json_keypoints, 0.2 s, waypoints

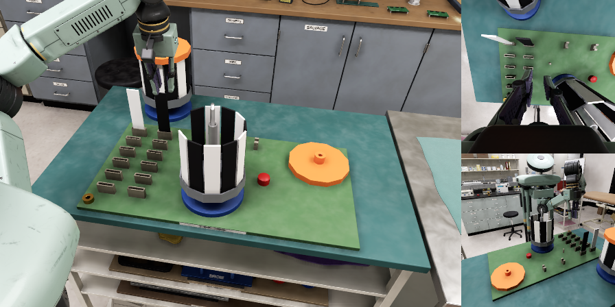R 740 -14 251, 14 2 -99, 18 -98 0, 21. Base. Camera 43 -368 693, 73 19 -65, 27 -96 3
{"arm": {"points": [723.1, -16.9, 369.7, 736.2, 5.9, 250.9, 743.8, -34.3, 251.0]}, "base": [0.0, 0.0, 0.000]}

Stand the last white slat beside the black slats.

{"arm": {"points": [749.6, 18.1, 355.3, 747.7, 42.0, 235.9, 771.9, 8.9, 236.0]}}
